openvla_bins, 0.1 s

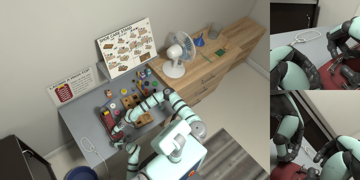R -142 315 1480, -32 61 73, -78 27 -57, 5, tips 15 26 90, 15 52 91, 5 36 62. L -130 354 1489, -16 -31 94, 93 -37 4, 0, tips 15 -33 90, 16 -42 91, 6 -37 57. Base. Camera 1505, 3 -55 -83

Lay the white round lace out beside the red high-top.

128 128 128 128 128 128 17 128 128 128 128 128 128 128 128 128 123 134 123 116 128 123 0 128 132 129 128 124 128 128 128 129 128 128 128
